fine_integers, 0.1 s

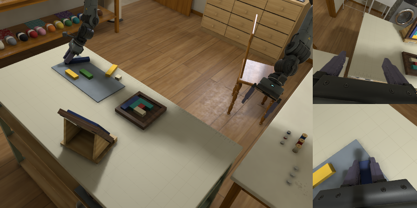R 141 -648 37, 38 -48 -79, -78 -63 1, 29. L 387 403 252, 68 -36 -64, -36 -92 13, 94. Base. Camera 1255 179 939, -72 -16 -68, -30 95 10
14126,-64776,3661,24619,-11700,8462,2853,38681,40270,25153,25895,-4002,11641,9400,0,0,0

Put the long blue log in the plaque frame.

14122,-64779,4011,24607,-11711,8455,17,38674,40267,25152,25895,-4002,11640,9400,6,-4,2
